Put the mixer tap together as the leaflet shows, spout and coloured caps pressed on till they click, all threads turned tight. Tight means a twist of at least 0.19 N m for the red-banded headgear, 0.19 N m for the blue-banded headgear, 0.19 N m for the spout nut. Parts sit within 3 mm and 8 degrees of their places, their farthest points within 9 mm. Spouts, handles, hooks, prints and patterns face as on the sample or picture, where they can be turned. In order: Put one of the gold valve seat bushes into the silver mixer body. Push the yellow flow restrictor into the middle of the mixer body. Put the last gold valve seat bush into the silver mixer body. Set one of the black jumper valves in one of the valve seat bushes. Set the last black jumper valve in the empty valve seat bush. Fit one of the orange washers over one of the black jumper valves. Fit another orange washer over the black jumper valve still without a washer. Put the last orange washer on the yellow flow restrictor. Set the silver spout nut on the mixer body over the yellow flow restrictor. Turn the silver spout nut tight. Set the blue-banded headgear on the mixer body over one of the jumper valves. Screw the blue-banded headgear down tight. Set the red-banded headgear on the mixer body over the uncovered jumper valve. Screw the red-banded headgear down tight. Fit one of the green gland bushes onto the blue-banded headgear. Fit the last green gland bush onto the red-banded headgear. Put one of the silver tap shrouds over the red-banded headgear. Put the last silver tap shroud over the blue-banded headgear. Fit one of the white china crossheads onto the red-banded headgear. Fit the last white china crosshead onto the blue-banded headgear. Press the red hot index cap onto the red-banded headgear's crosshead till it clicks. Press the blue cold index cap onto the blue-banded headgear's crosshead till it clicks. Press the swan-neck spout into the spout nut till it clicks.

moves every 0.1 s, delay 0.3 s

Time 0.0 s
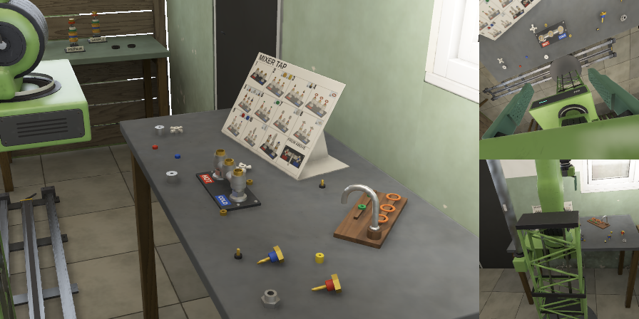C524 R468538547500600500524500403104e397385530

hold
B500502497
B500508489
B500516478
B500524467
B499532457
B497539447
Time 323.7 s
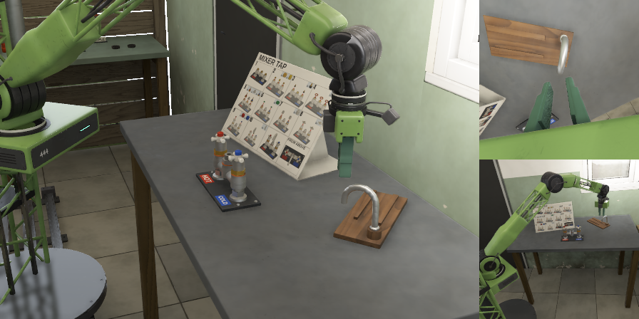C524 R550624509502600500490500401024e456520568

R519502490500515499500
R515501491500512499500
R511500494500508499500
R508500496500506499500
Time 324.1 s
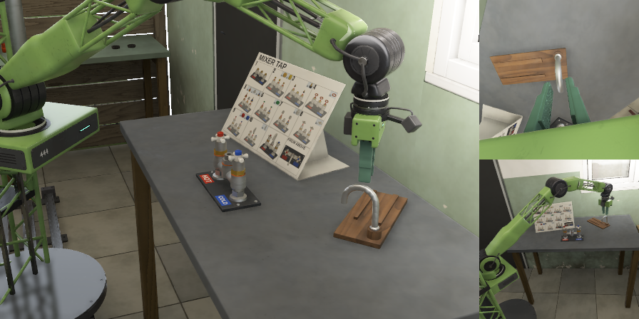C524 R559624504503600498464500407024e462531565

R505501497
R502500498500502500500
hold
hold
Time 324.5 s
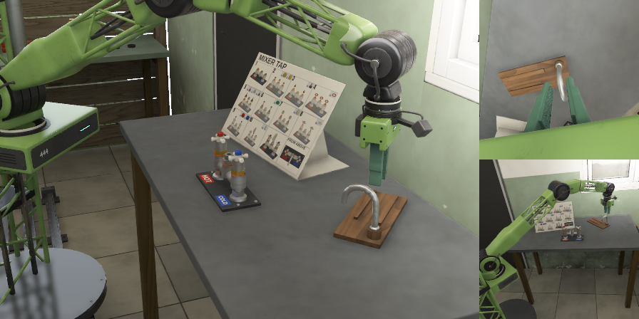C524 R563625502503600498454500411024e466538563

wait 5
R500500501
hold
R500500501
hold
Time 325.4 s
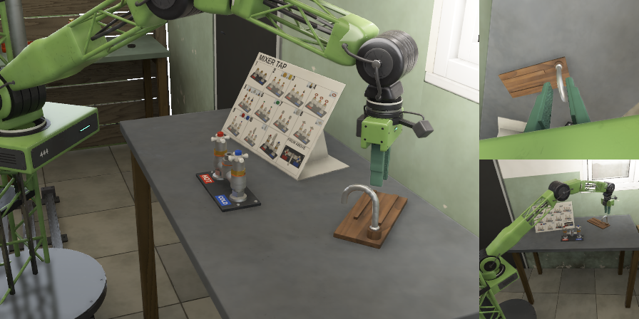C524 R564625501503600498452500412024e466539563

hold
R500506500
R500513500499499499500
R500520500
R500522500
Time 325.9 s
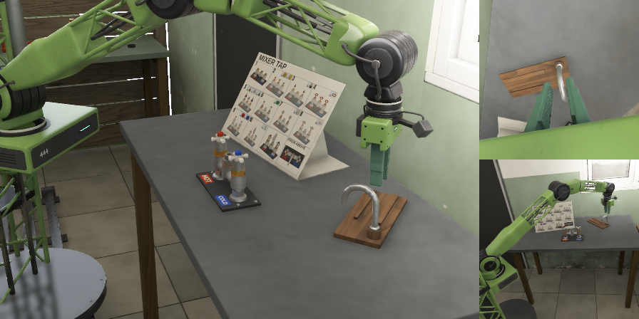C524 R564625502503600498452500412024e466538563

R501525500
R500525500
R499521500
R500516500
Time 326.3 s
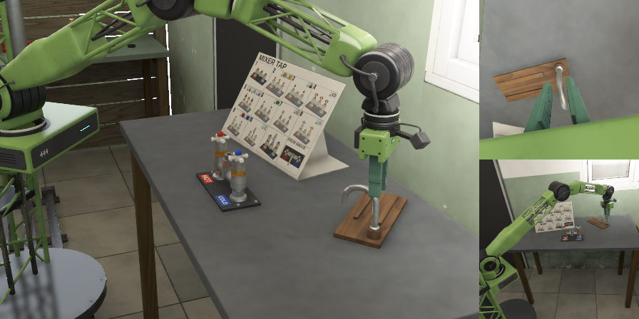C524 R564632502504600498453500412024e467540563

R500510500
R500506500
hold
hold
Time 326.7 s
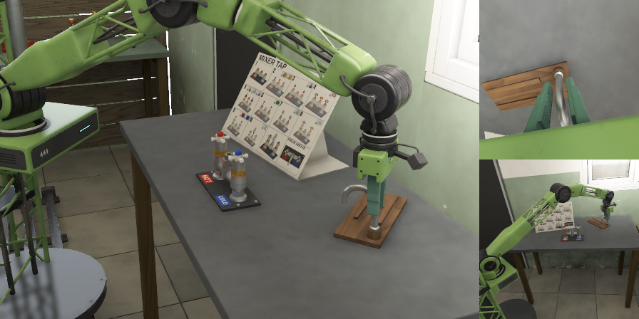C524 R564640501504600498453500412024e468543562

R500500500500500500476
hold
hold
hold
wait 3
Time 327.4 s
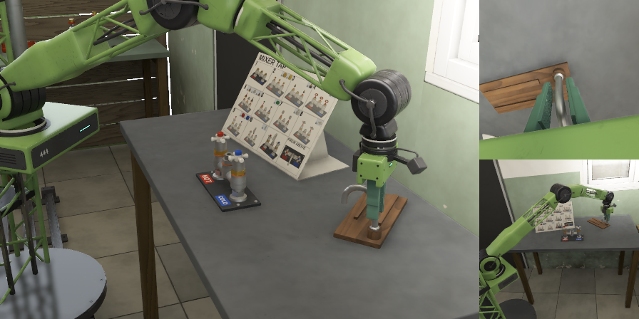C524 R564643501504600498453500412024e468544562

hold
hold
hold
R500494500
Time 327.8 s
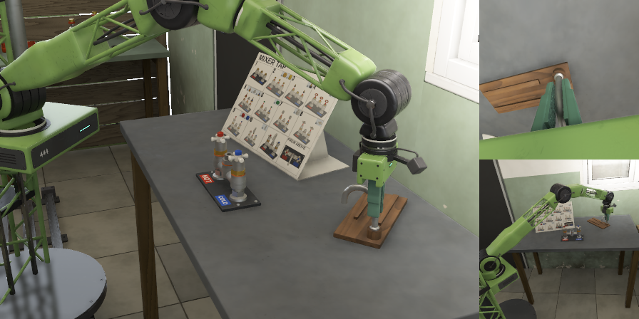C524 R564643501504600498453500412012e468544562

R500487500
R498479502500499500500
R495475505500498501500
R485477512500495501500
R475484519500492501500
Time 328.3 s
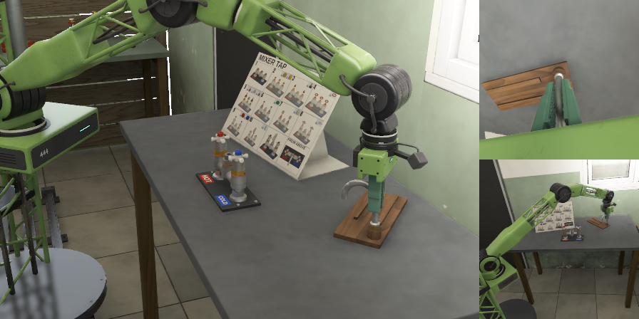C524 R564639502504600498453500412012e468543562

R465485527500489501500
R461486531501487501500
R458486533501486501500
R458486532501486501500
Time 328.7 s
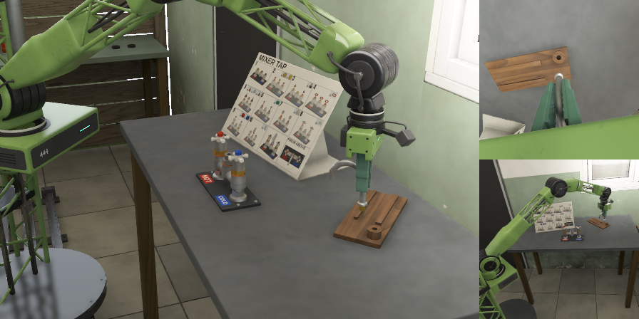C524 R556631508504600498461499408012e463531566

R458485533500486502500
R458486533500486502500
R458487533501486501500
R458486533501486501500
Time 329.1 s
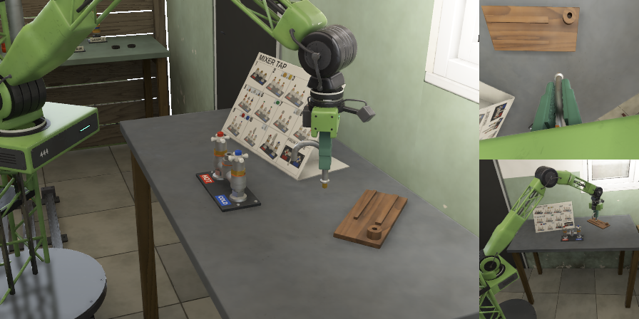C524 R541626520504600499479499402012e451510575

R459486533500486502500
R459486533500486502500
R459486532501486501500
R459486532501486501500
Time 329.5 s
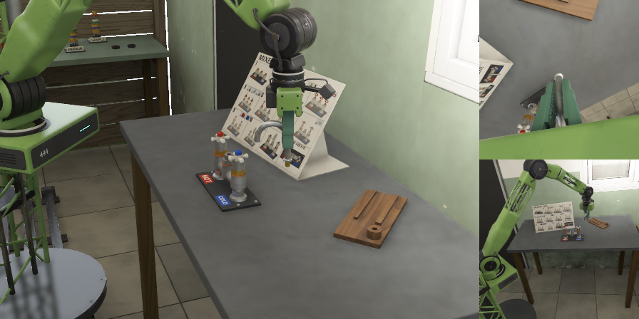C524 R520619535502600499502499400012e438493584

R461489531500487502500
R464493528500488502500
R471503522501490501500
R479514516501493501500
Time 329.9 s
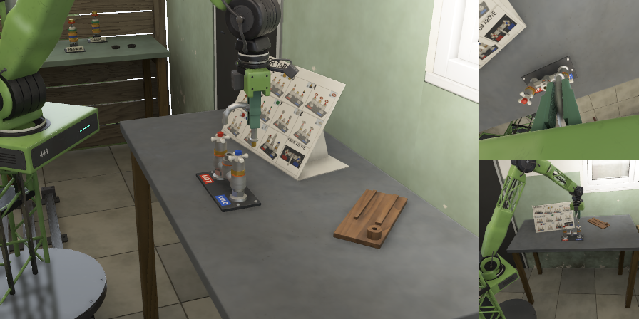C524 R503614549501600500522499403012e425480594

R489519509500496501500
R495517504
R499511501
R500506500
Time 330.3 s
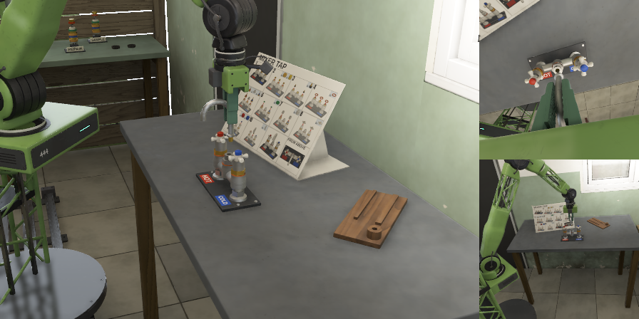C524 R491616558500600500535500406012e418474599

hold
R500501500
hold
hold
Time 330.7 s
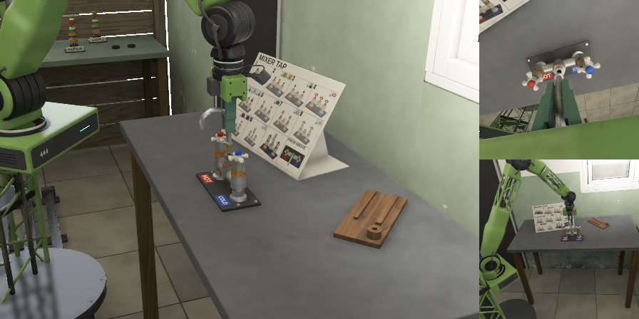C524 R491621558500600500535500406012e420476599

hold
R500503500500499500500
R500506500
R501507500
R501507500
R500507500
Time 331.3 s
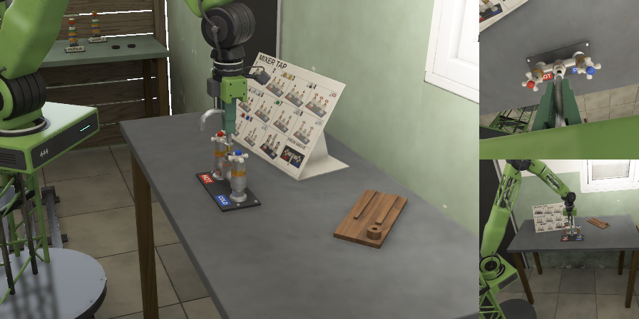C524 R491622558500600500536500407012e420476598

R500506500
R500504500
R500503500
hold
